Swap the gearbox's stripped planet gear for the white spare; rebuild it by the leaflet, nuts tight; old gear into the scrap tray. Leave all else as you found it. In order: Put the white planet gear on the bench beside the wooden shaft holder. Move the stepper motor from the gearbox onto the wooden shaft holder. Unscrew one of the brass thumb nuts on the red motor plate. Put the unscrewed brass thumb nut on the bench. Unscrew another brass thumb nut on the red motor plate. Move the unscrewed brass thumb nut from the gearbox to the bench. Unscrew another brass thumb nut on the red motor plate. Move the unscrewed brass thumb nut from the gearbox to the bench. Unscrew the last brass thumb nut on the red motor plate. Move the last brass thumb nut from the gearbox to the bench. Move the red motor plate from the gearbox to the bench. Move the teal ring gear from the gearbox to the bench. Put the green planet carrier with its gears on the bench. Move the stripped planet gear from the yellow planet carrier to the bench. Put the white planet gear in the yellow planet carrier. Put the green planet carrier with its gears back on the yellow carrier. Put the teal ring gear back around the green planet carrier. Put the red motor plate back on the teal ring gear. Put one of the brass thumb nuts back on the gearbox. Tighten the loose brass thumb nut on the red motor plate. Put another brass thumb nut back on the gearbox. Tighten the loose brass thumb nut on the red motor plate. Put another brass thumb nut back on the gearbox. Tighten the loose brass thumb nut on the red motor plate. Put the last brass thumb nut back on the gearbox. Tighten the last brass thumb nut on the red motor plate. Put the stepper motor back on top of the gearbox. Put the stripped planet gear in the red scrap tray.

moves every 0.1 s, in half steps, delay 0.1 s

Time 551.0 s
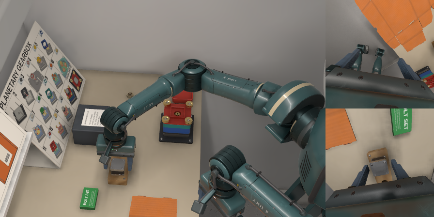C546 R474806481500600501400500506064e530752530 L540757406500600499445500584110e595712356

hold
R500500500500500500466
hold
hold
hold
hold
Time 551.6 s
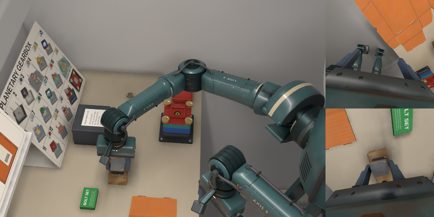C546 R474806481500600501400500506046e530752530 L540757406500600499445500584110e595712356

hold
hold
hold
R502476502
R508452510
R527438531
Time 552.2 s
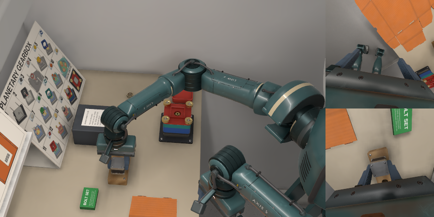C546 R474803481500600501400500506042e530751530 L540757406500600499445500584110e595712356

R549438556
R563446571
R572456577
R574462581
R574462581
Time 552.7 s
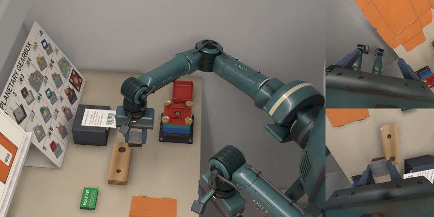C546 R489789497499600501400499506042e543744545 L540757406500600499445500584110e595712356

R574462583
R576466582500498498500
R576476582
R576488582
R574506581e612480531
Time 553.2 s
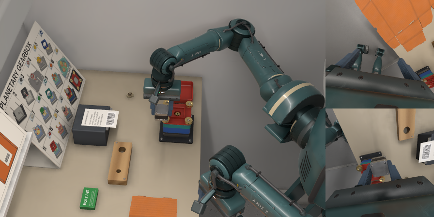C546 R510782519500600501400500506042e568735560 L540757406500600499445500584110e595712356

R566520573e601490521
R542534546
R517540519500500500500
R502526506
R500508502
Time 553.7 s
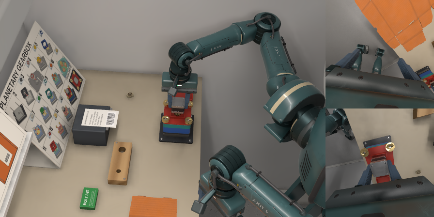C546 R521789532500600501400500505042e588732565 L540757406500600499445500584110e595712356

hold
hold
R498504498
R498512498
R500514498
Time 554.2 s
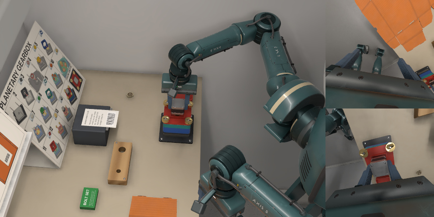C546 R521790532500600501400500505042e588732565 L540757406500600499445500584110e595712356

R500512498
R500508500
hold
hold
hold
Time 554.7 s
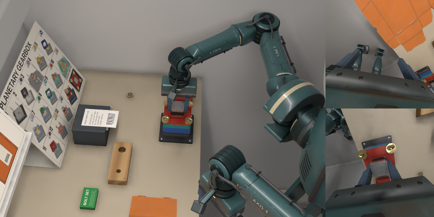C546 R521793532500600501400500505042e588732565 L540757406500600499445500584110e595712356

R500506500
R500516500
R500520500
R500524500
R500526500
hold
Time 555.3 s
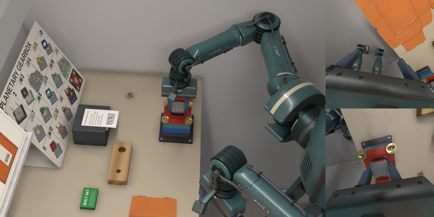C546 R521794532500600501400500505042e588731565 L541757406499600499446500584110e595712356

hold
R500516498
R500508498
R500498498
R500492498
R500490498
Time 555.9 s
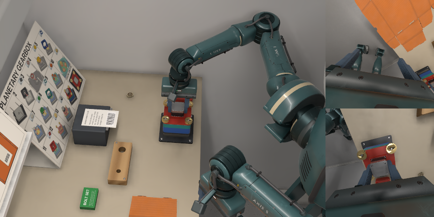C546 R521794532500600501400500505042e588732565 L540757406500600499445500584110e595712356

hold
hold
R500490498500500498518
hold
hold
hold
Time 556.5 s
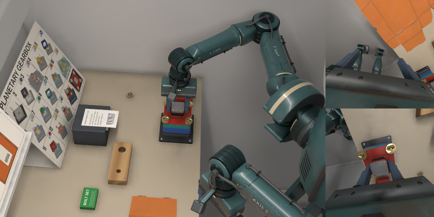C546 R521793531500600501400500505052e588731565 L540757406500600499445500584110e595712356

R500504502
hold
R500488500
R498466502e504504502
R483456517500502500476e492510500
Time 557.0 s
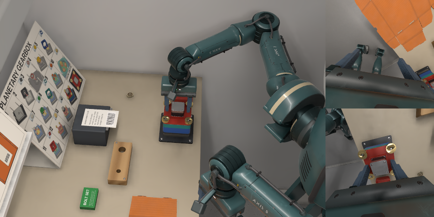C546 R521792531501600501400500505060e588731565 L540757406500600499445500584110e595712356

R456458540
R435480559500500500500
R425510570
R423536572
R425550570
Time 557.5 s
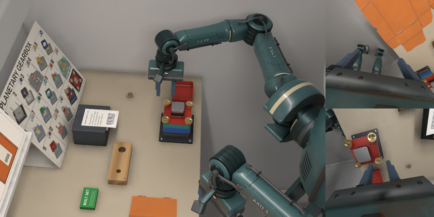C546 R509785543501600501400501506036e580733564 L540757406500600499445500584110e595712356

R427558568
R427562566
R429562565
R431562565
R439554557
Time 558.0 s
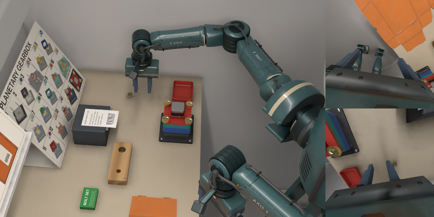C546 R489800561501600500400501506036e563737559 L540757406500600499445500584110e595712356

R454542542
R473526525
R489510513
hold
hold
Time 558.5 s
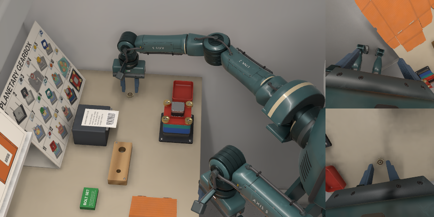C546 R479809571501600501400501506036e550743551 L540757406500600499445500584110e595712356

hold
R498514500
R498528500
R500532500
R500528500
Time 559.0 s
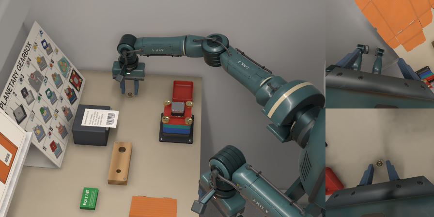C546 R479813571501600501400501506036e549743551 L540757406500600499445500584110e595712356

R500516500
hold
hold
R500500500498500500477
hold
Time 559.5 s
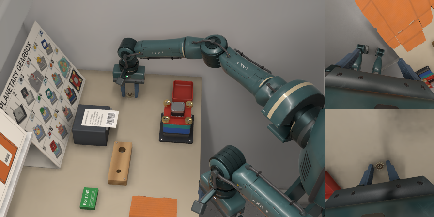C546 R479816571501600501400501506036e549744550 L540757406500600499445500584110e595712356

R500500500
hold
hold
hold
R512488501
R528478501
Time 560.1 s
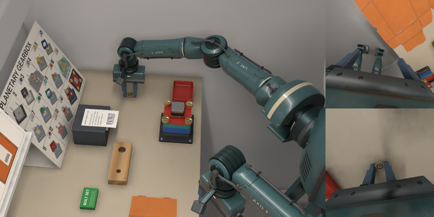C546 R479816571501600500400501506025e549744550 L540757406500600499445500584110e595712356

R556478503
R580484504500500500500e584468548
R594484505e594464544
R598486503e598466535
R598486505
